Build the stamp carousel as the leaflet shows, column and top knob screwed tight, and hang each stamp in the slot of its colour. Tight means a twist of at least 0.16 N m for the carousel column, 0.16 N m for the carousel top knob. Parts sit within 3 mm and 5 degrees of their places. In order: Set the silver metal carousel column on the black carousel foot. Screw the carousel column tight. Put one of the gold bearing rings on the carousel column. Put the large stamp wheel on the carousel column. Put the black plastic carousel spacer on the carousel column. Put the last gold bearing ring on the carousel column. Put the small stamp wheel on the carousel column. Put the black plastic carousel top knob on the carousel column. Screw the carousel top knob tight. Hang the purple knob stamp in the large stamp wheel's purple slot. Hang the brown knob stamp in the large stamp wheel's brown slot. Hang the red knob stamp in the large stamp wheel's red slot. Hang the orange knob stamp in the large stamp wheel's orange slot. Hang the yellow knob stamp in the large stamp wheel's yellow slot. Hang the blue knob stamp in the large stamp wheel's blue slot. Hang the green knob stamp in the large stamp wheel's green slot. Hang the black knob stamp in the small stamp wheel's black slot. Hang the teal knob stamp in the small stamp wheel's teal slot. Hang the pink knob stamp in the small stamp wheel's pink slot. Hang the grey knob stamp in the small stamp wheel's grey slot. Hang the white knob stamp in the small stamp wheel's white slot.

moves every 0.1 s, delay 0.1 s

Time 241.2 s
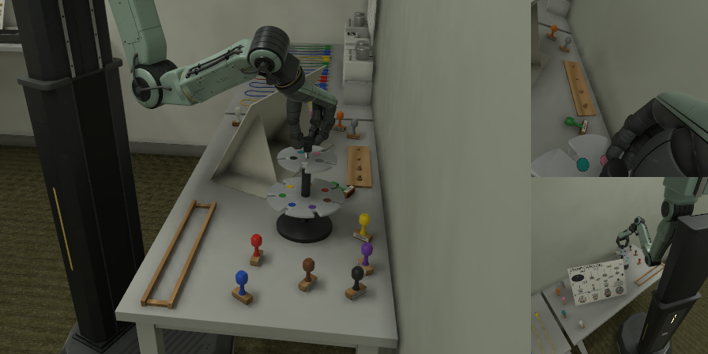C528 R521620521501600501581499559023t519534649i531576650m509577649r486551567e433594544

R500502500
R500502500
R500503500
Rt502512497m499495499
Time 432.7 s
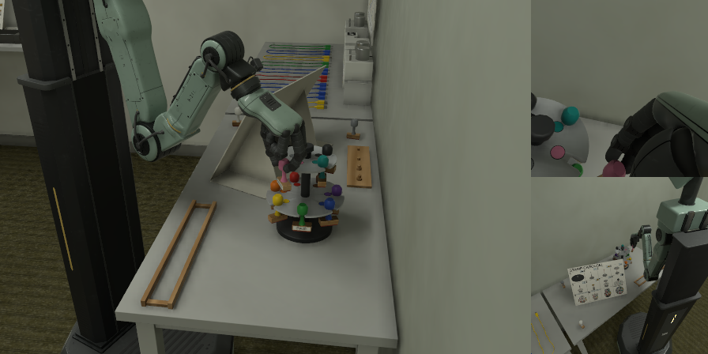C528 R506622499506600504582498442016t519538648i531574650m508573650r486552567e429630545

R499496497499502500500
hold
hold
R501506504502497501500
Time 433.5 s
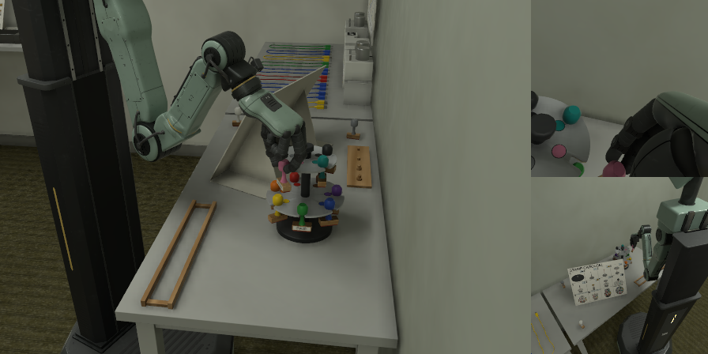C528 R507624500504600506583500445016t519538649i530573650m508573649r486552567e430630545

hold
hold
R505500507501499500500
R509501514
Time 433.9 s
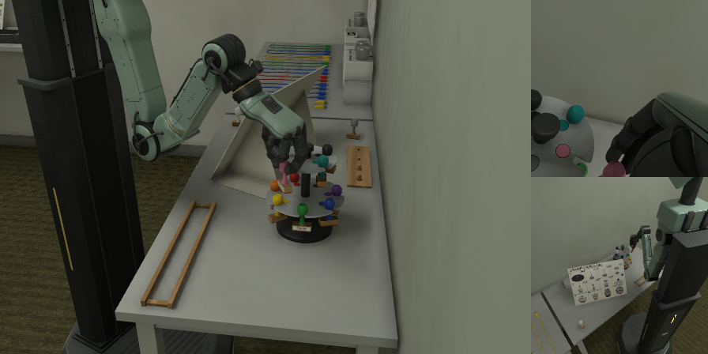C528 R507625501505600507583500445016t519538649i530573650m508573649r486552567e429630546

R510501515
R508501513
R507500511
R506500509
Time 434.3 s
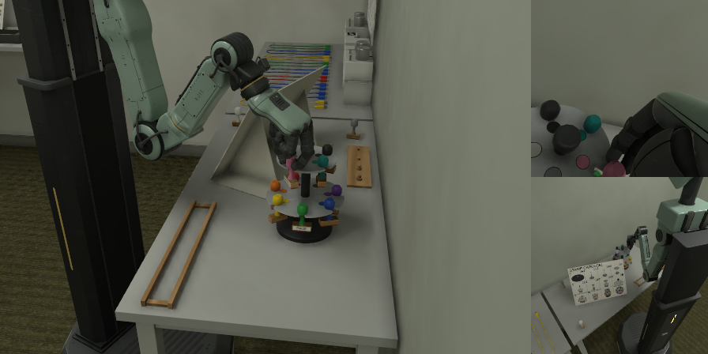C528 R511625508505600507584500446016t519538649i530573650m508573649r486552567e429630547

R505501507
R504502505
R505501501
R507501497500499500500
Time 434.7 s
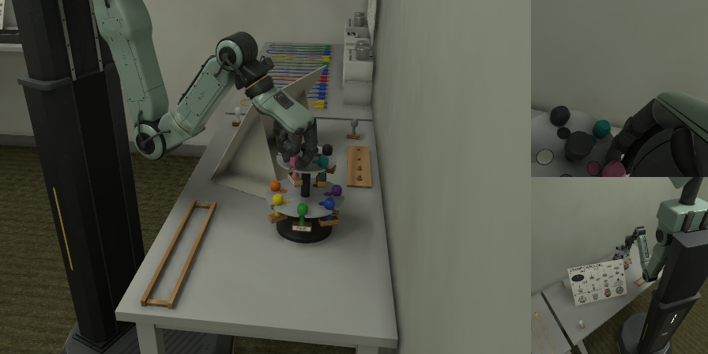C528 R514626510505600508584500446016t519538649i530573650m508573649r486552567e430630548

R509500496500495500500
R511500496500492500500
R513500496500490500500
R514500497500487499500
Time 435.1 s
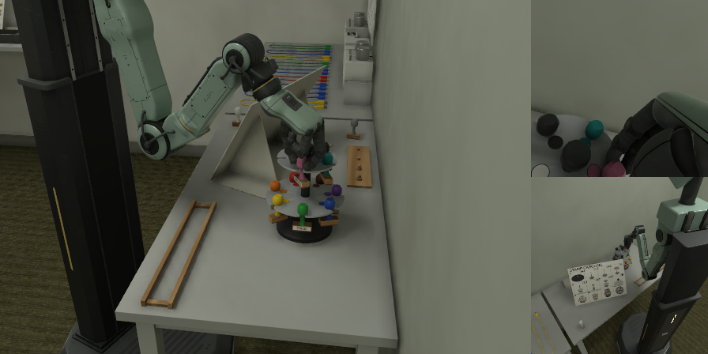C528 R518626509504600508588501453016t519538649i530573650m508573649r486552567e433629546

R514499499500485499500
R515499501500485500500
R515500503500488500500
R514500505501491499500
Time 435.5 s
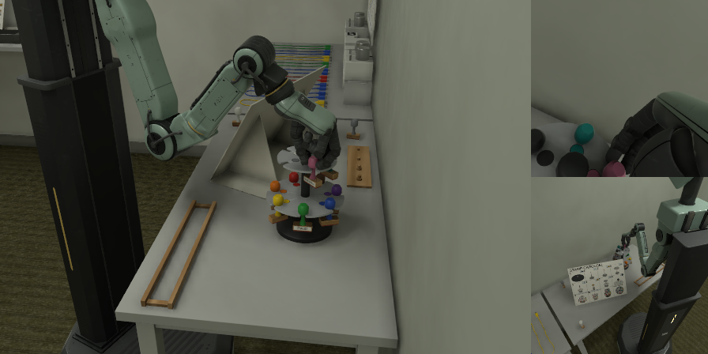C528 R524626509502600508596500473016t519538649i530573650m508573649r486552567e438627541

R513500507501487499500
R512499508500480500500
R511499508500476500500
R510500508500475499500
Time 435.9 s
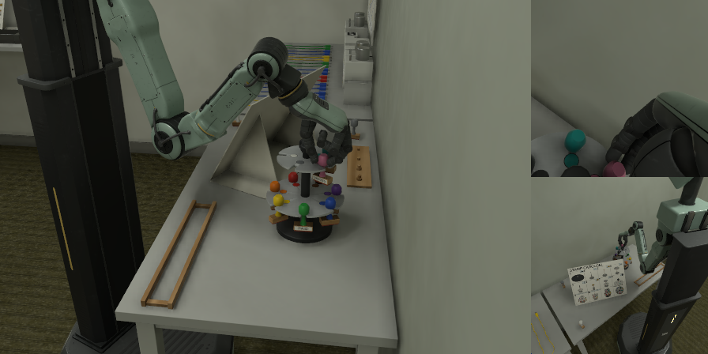C528 R530626512500600509600501498016t519538649i530573650m508573649r486552567e444625538

R507500508501477499500
R505499507501482500500
R502501504500490500500
R501503501
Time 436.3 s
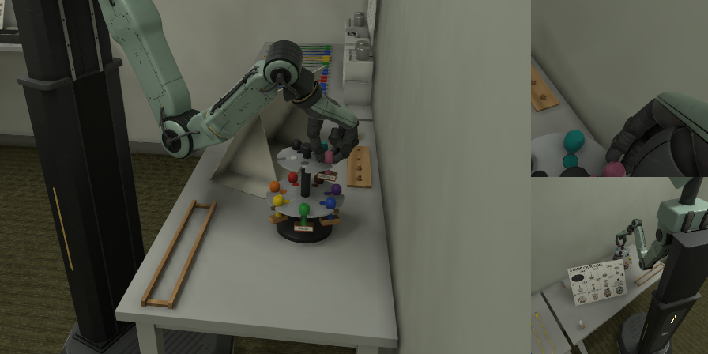C528 R533626515497600509596500529016t519538649i530573650m508573649r486552567e449622534

hold
hold
hold
Rt500505499i500496499m500498500
Rt500501500i500499500m500499500
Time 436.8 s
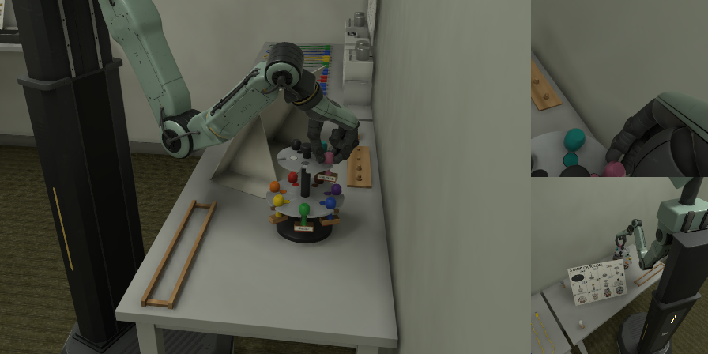C528 R533627515497600509596500530016t519538649i530573650m508573649r486552567e449622534

Rt500499500i500501500m500501500
hold
Rt500499500i499501500m500502500
Ri500501500
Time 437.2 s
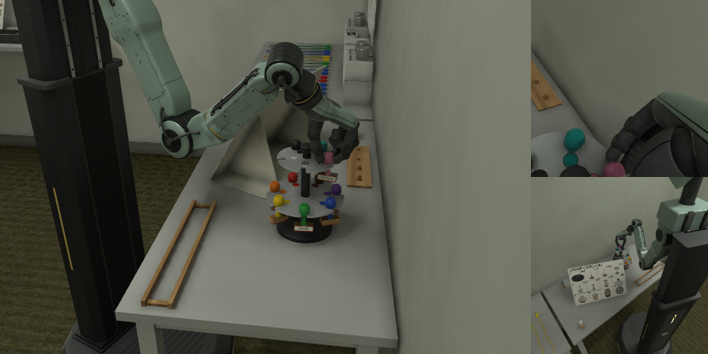C528 R533627515498600509596500529019t519536649i531575651m508574650r486552567e449622534

Rt500495500i500506500m500505500r500500501
Rt501493499i500508499m500508499r500498505
Rt501491499i500510499m500511500r501497508
Rt501491499i500510499m500511500r501497508
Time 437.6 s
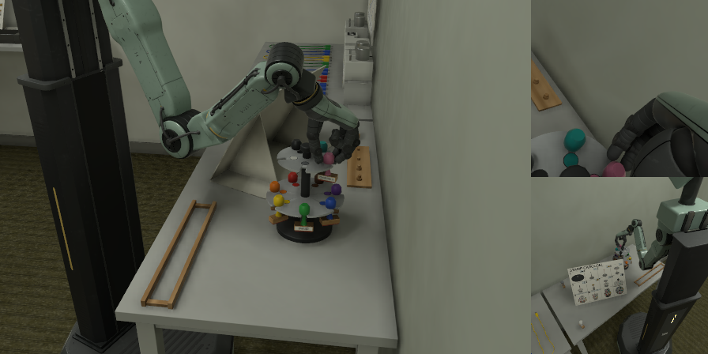C528 R533627515498600509596500529025t519533649i530578651m508577650r486552568e449622534

Rt500490500i500510500m500511500r500499506
Rm500507500r500499505
hold
hold
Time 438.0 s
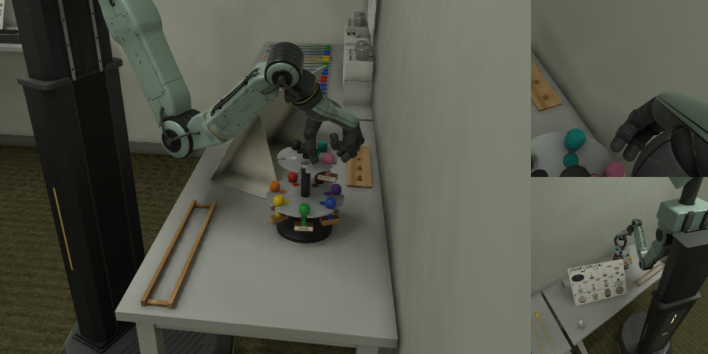C528 R533627515498600509596500529052t519521649i530592650m508592650r486549578e449622534

hold
hold
R500497500
R502492499
R503485501
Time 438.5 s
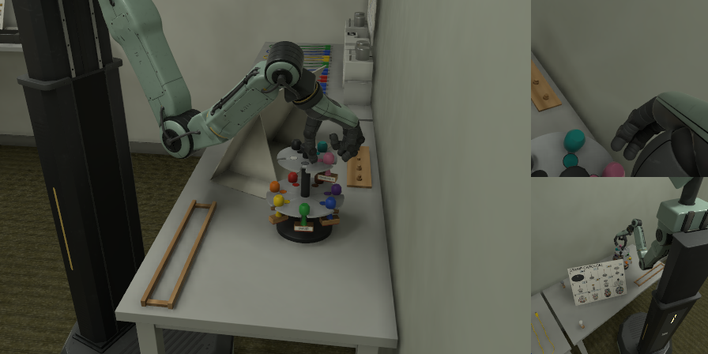C528 R533626515498600509596500529054t519519649i530592650m508593650r487548579e450622534

R504480506
R504480521498501498500
R504485542496501496500
R503491557495502496500
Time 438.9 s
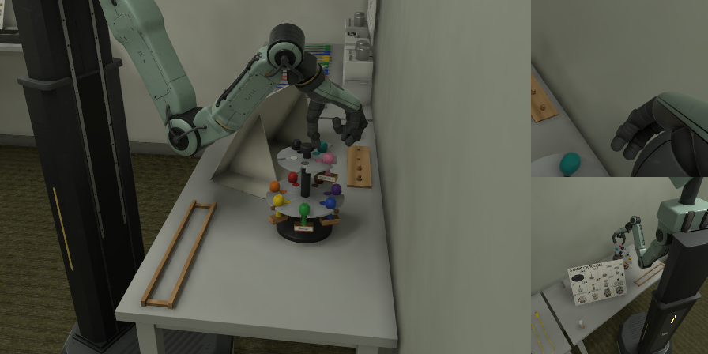C528 R535618521500600507596498528054t519519649i530592650m508593650r487548579e453620534

R502495562495502495500
R503496561496502495500
R503497558496502495500
R504497556496502496500
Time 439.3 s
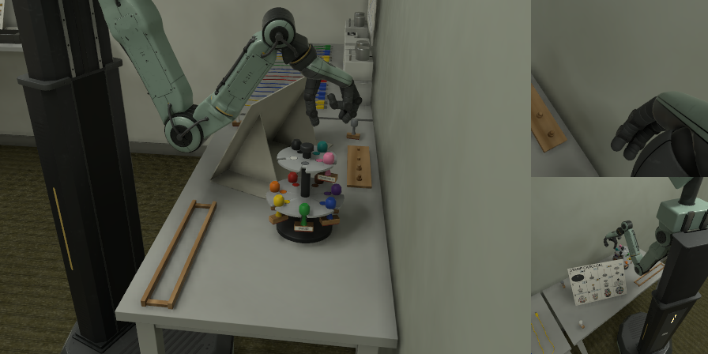C528 R536615548507600499596493525054t519519649i530592650m508593650r487548579e450624547

R505498555496501497500
R508498555496501498500
R514499555496502500500
R519500556496502502500
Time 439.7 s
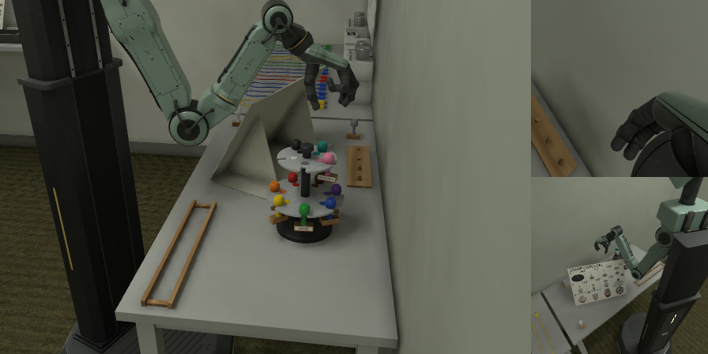C528 R539615572511599491597492523054t519519649i530592650m508593650r487548579e449625559

R524501556496502504500
R527501557496502505500
R528501557496502505500
R527502557496502505500
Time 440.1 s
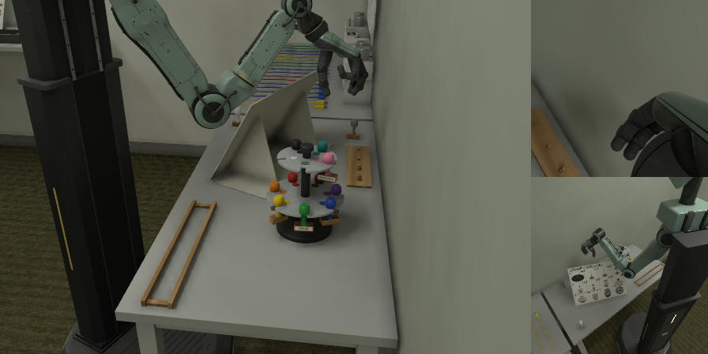C528 R548615594504599485598499520054t519519649i530592650m508593650r487548579e460619573

R525506557495501504500
R522510557494498502500
R517518556492494499500
R513526556491491496500
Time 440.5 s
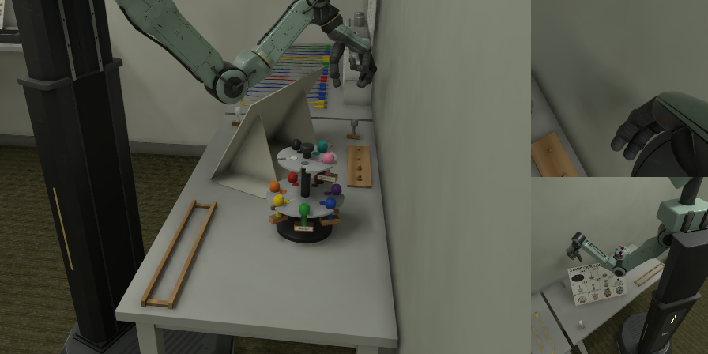C528 R559618622497597475598508520054t519519649i530593650m508593650r487548579e470608589

R508532554490489494500
R505535552490487493500
R504537551490486492500
R504538550490486491500
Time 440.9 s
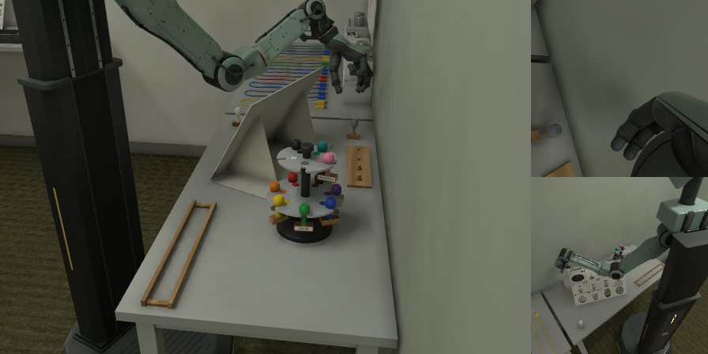C528 R563630643508592461594506533054t519519649i530593650m508593650r487548579e468604601

R504537544492487491500
R504536535494489493500
R503533521496492495500
R503527507
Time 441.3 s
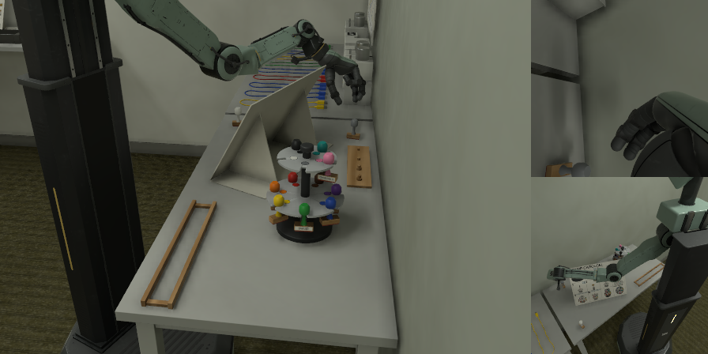C528 R565647664527583451587501550054t519519649i530593650m508593650r487548579e465600611

R503517500
R502506498
hold
hold
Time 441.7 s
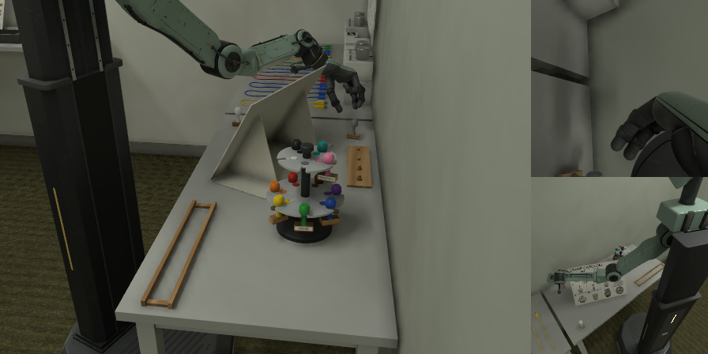C528 R566653664529582451586500552054t519519649i530593650m508593650r487548579e465599612

hold
hold
R501500499
R501500499
hold
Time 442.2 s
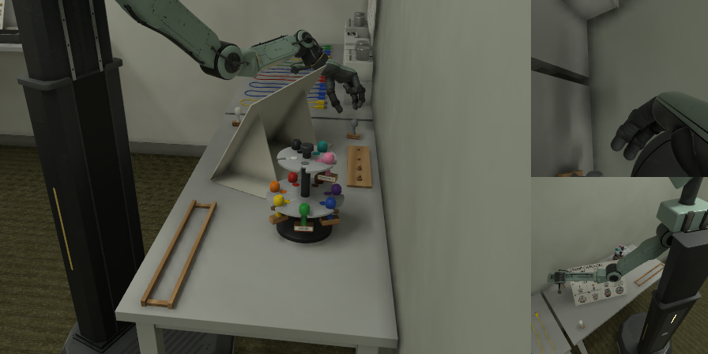C528 R566653664529582452586500552054t519519649i530593650m508593650r487548579e465599611

R500500499
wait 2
R505512493499500499500t500504500i500498500m500498500
R510523487t500508500i500494500m500494500
R510524487t500510500i500491500m500491500
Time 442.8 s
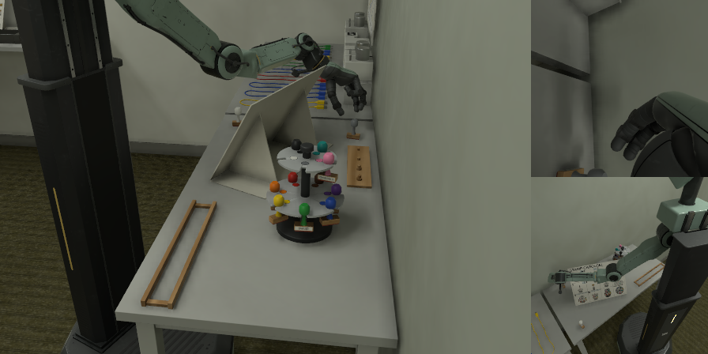C528 R567655663530582451586500552053t519520649i530592650m508593650r487548579e466599611

R508518491t500511500i500489500m500489500
R504511495t500510500i500489500m500489500
R502505498t500510500i500489500m500489500
R501502499t500503500i500496500m501496500
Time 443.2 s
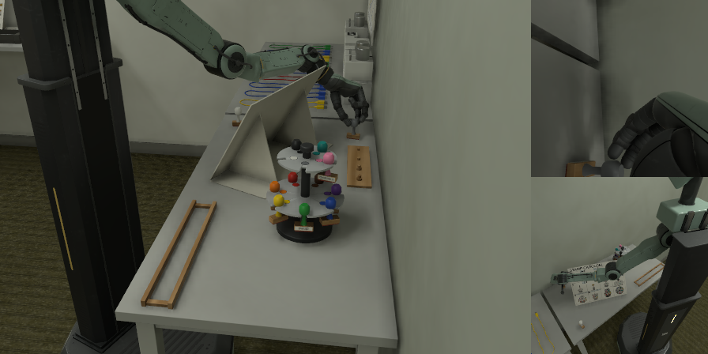C528 R570664659530582451586500552025t519534649i530578650m508579650r487548579e468598610

Rt500503499i500498499m500499499r500500499
Rt501506498i500498499m500499499r500500497
Rt501508498i500496499m500497499r500500496
hold
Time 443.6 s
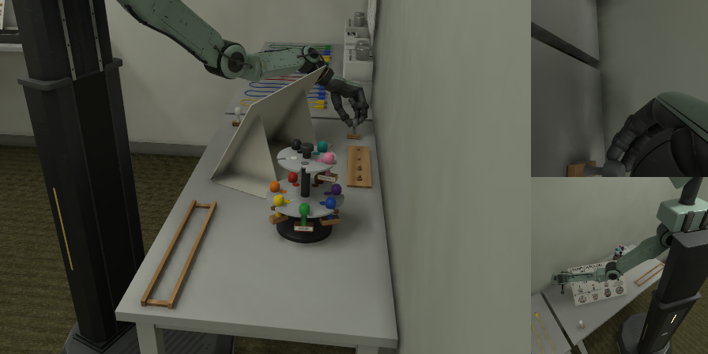C528 R571664658530582451586500552018t519538648i531576650m508575649r487548578e468598610

Rt501507498i499494499m500496499r500500497
R500497500t501504499i499496499m500498499r500500497
R500493500r500500497
R500484500t501505499r500501497
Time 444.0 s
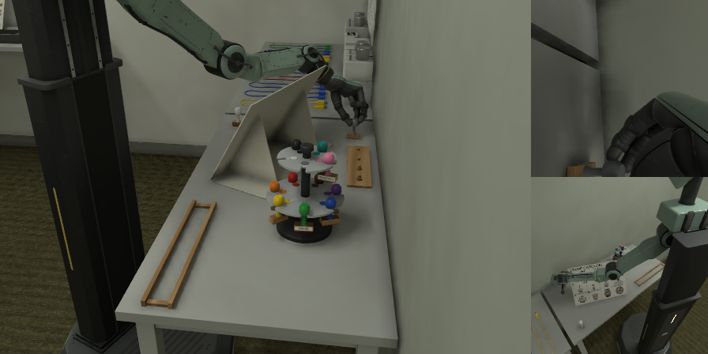C528 R571664658530582451586500552017t519538648i531575650m508574649r487548574e468598610

R500475500r500501497
R500469500
R500470499r500501498
R500481499t501507499i499496499m500498500r500501498
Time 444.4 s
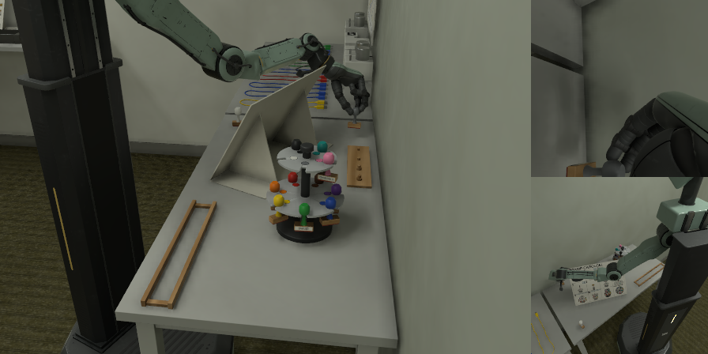C528 R571652658530582451585499552018t520538648i531575650m508574649r487549570e467600609

Rt501508498i499495498m500497499r500501498
Rt501506499i499495499r500501498
Rt501505499i500496499m500498499r500502499
Rr500501500
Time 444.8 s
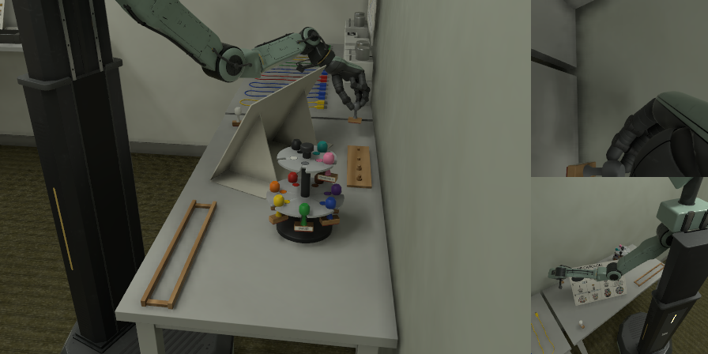C528 R571649658530582451586500552017t520538648i530575650m508574649r487551568e467600608

hold
R499499500
R499499501
hold
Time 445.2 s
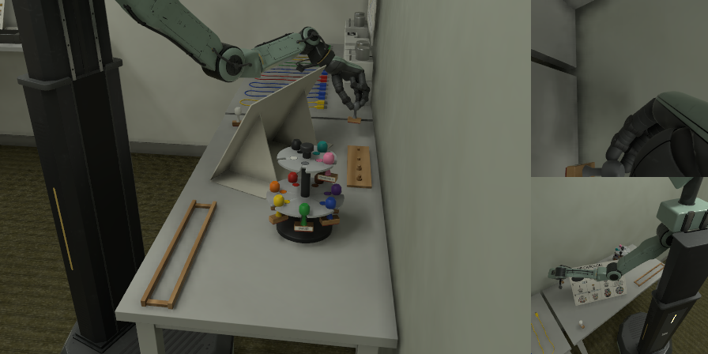C528 R571649658530582451586500552017t520538648i531575650m508574649r487552568e467600609

hold
hold
R498485498495497498500
R496468496490494495500
R494454495486492493500
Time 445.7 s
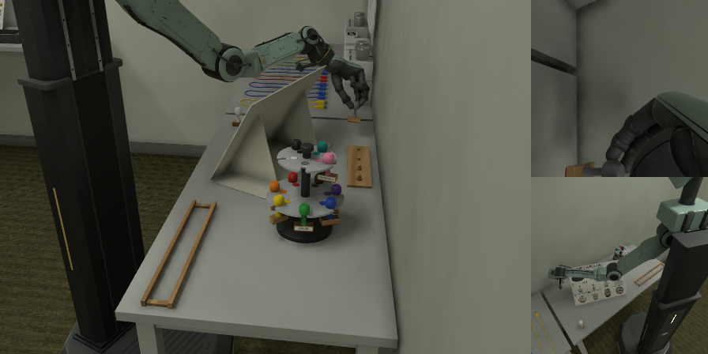C528 R570647658532580449585500553017t520538648i531575650m508574649r487552568e466600609

R493446494484491491500t501507498i499496499
R493443493483491490500t501508498i499495499
R493444490483492489500m500497499
R491449481485494490500t501508498i499493498m500496499
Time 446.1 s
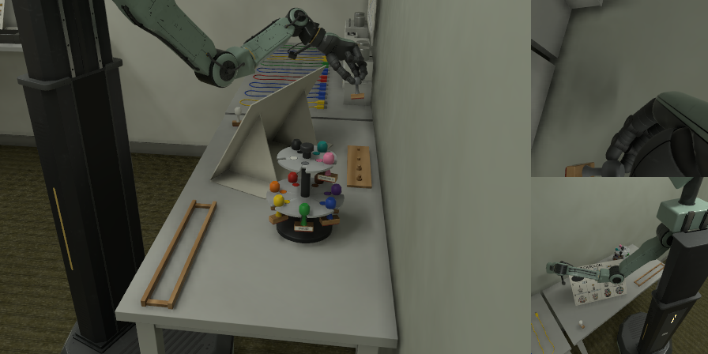C528 R568624655549562439577502564017t520538648i531575650m508574649r487552568e461604608

R488456469489498493500r500500499
R485470455495504497500t501509498
R484484446499508500500
R484494443502510502500
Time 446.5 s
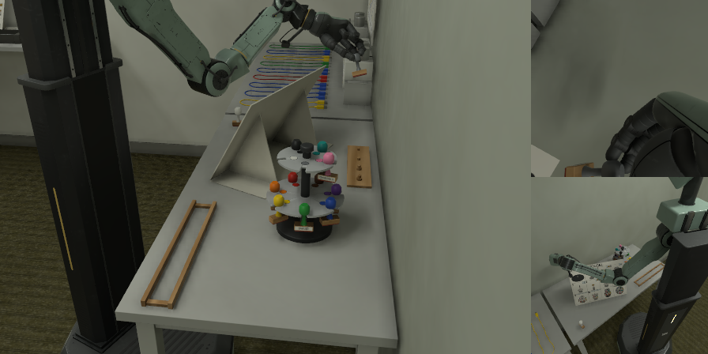C528 R564604642557547433575504567016t520538648i531574650m508573649r487551567e456610603

R483497442503512502500
R483498442504512502500
R483498442504512503500
R483497442504513503500
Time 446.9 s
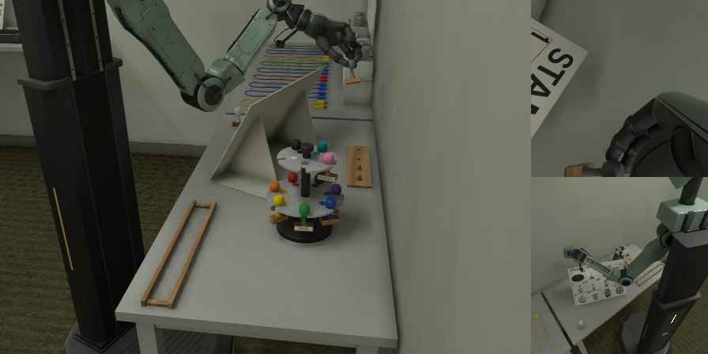C528 R556602617546552428583503555016t520538648i531574650m508573649r487551567e453617593

R483498442505513502500
R483498442505512502500
R483498442504512502500
R483498441504512501500
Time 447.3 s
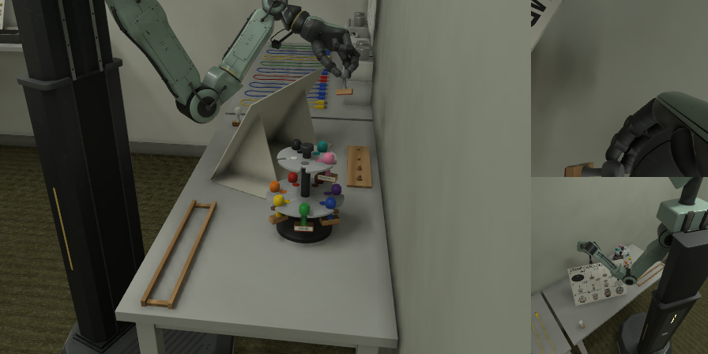C528 R548602591532559426591502541016t520538648i531574650m508573649r487551567e451621583

R483498441505512501500
R483498442505512501500
R483497441505512501500
R483498441505512501500
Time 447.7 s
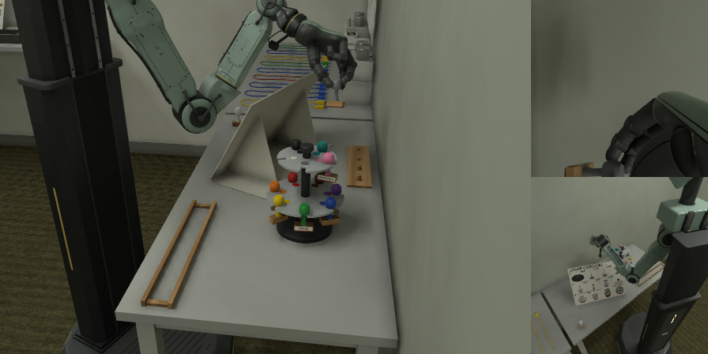C528 R540601566518565427597500525016t520538648i531574650m508573649r487551567e449624574

R483497441505512500500
R483497441505511500500
R483498442505511500500
R483498442504511500500
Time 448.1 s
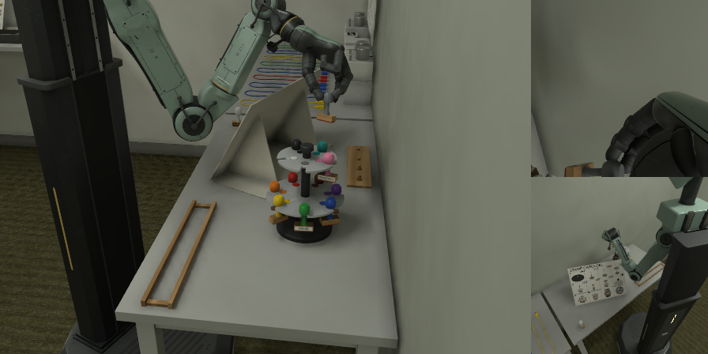C528 R532600540506572431600500508016t520538648i531574650m508573649r487551567e449625564

R482498442504512499500t502509498
R483500442505512499500
R483505444505513499500
R484520451504516499500
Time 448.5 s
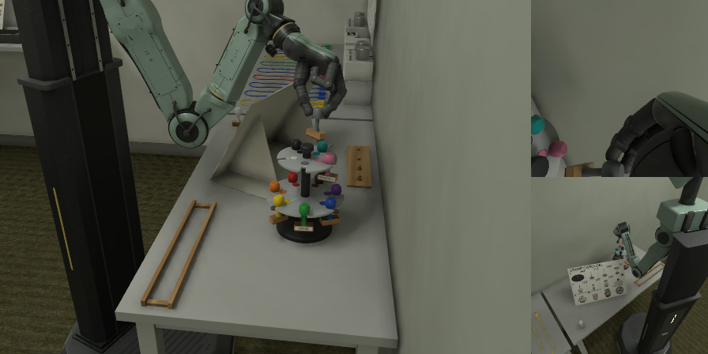C528 R525600514495577437600499491016t520538649i531574650m508573649r487551567e450625554

R486536461504518499500
R490544476503517500500
R493544490502514500500
R497536501500509500500
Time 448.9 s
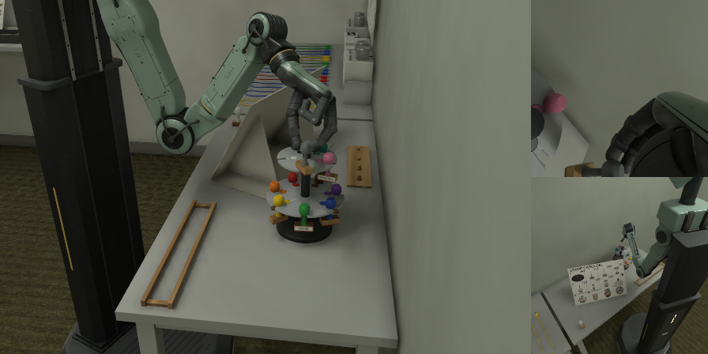C528 R518614497481582446594500466016t520538649i531574650m508573649r487551567e443627550

R500524507500505500500
R501512506
R501504503
Rt502506499i498495499m500498500
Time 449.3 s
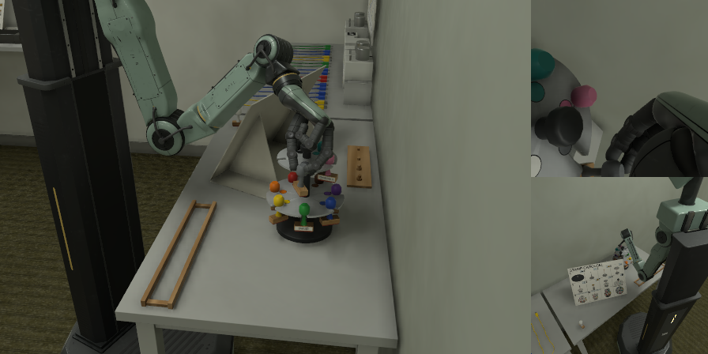C528 R517625498476582448590500457016t520538649i531574650m508573649r487551567e437629552

Rr500500501
R500500502t502506498
R500500509500501500500t501506498
R501501516500502500500
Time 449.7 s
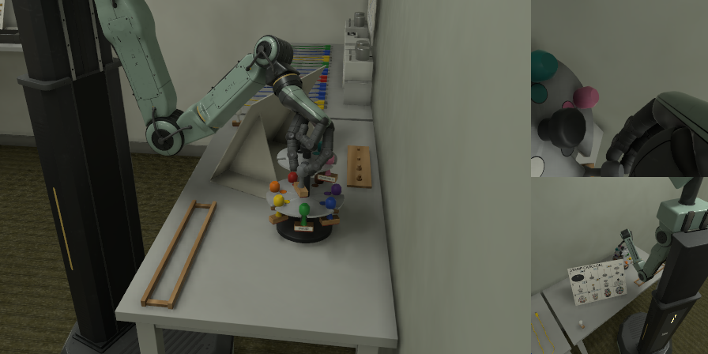C528 R517625499476582448591500458017t521538649i530575650m508573650r487551568e436629552

R502501517
R502501515500501500500
R503501513i500495498
R503501511
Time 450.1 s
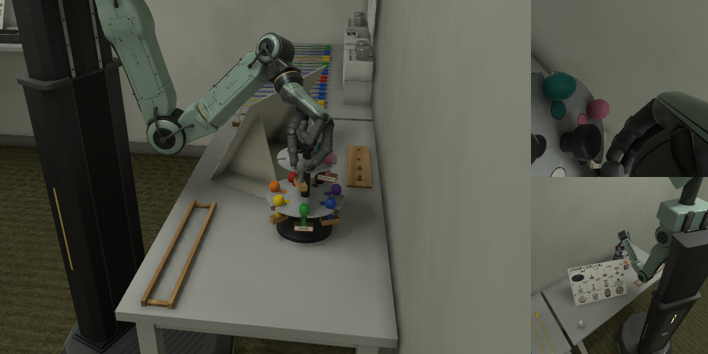C528 R518625506475582449590500456017t521538649i530575650m508573650r487552568e436629554

R502500508
R501499506500499500500
R503499503500493500500
R505500501500485500500
